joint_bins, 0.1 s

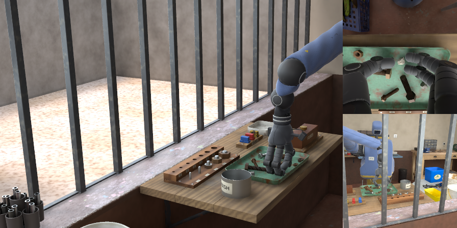R joints 118 11 -108 115 -68 20 89, 606 100 11, 0 0 -100, -25 97 0, 20, tips 0 -22 158, 15 20 160, -15 20 160. Torso joints 511. Base. Camera -481 1350 684, 78 -57 -27, -60 -80 -4

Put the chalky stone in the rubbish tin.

128 128 128 128 129 128 128 33 128 128 128 128 128 128 128 128 128 128 128 128 128
